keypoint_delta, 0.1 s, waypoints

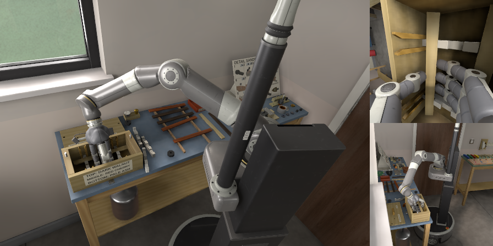R -258 819 668, 28 82 -49, -41 57 71, 18, tips 0 -23 175, 30 18 177, 0 18 178, -30 19 178. Base. Camera 866, 7 63 77, 99 -11 0

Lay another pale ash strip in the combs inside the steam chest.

R499500503502496494497503502t500497500i500503500m500503500r500503500 B500500501
